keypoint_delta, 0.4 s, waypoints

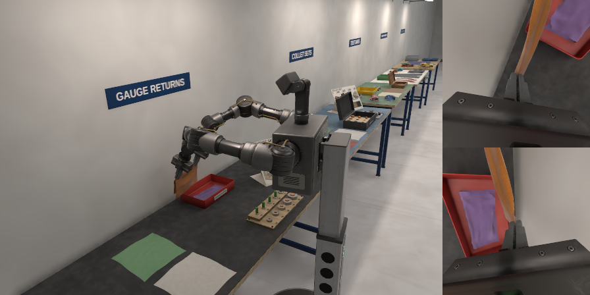R -201 764 1827, -38 91 18, -83 -42 37, 2. L -286 764 1647, -38 91 18, 83 42 -37, 2. Base. Camera 985, -2 34 94, 100 5 0

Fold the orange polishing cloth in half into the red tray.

R500500499504501499497498503 L500500500504501497497498501 B500500399
